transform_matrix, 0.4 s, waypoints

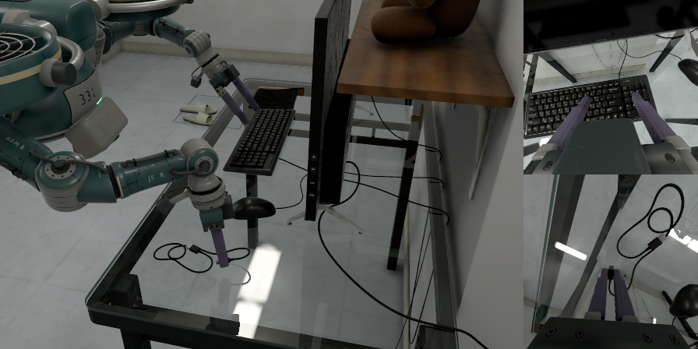R 463 -146 41, 14 1 -99, -36 93 -4, 10. L 388 348 121, 62 -4 -79, -6 -100 0, 80. Camera 720 -861 713, -20 82 -53, 97 24 -1
right matrix: -0.922 -0.362 0.141 0.463 -0.364 0.931 0.009 -0.146 -0.135 -0.043 -0.990 0.041; gripper: 0.010
left matrix: 0.786 -0.056 0.616 0.388 -0.043 -0.998 -0.037 0.348 0.617 0.003 -0.787 0.121; gripper: 0.080

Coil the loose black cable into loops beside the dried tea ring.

right matrix: -0.945 0.327 0.020 0.428 0.326 0.945 -0.006 -0.175 -0.021 0.001 -1.000 0.041; gripper: 0.000
left matrix: 0.792 -0.052 0.608 0.388 -0.041 -0.999 -0.032 0.348 0.609 0.001 -0.793 0.122
